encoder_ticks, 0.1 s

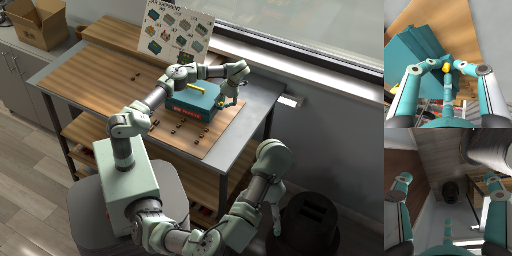R joints -24 132 57 96 -99 136 80, 377 -319 1274, 0 0 -100, 0 100 0, 142, tips 0 -82 147, 71 41 147, -71 41 147. L joints 96 42 -100 55 -139 127 -81, 563 463 965, -21 23 -95, 65 -69 -31, 27, tips 0 21 146, 19 -11 147, -19 -11 147. Torso joints 356. Base. Camera -29 -919 2340, 21 66 -72, 95 -32 -2
1780,3545,2692,3138,925,3590,2961,142,0,-82,147,71,41,147,-71,41,147,3135,2525,909,2669,471,3495,1131,27,0,21,146,19,-11,147,-19,-11,147,356,0,0,2048

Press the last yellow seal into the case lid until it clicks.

1780,3545,2692,3138,925,3590,2961,142,0,-82,147,71,41,147,-71,41,147,3134,2526,909,2669,471,3493,1131,17,0,17,146,14,-8,146,-14,-8,146,356,0,0,2048
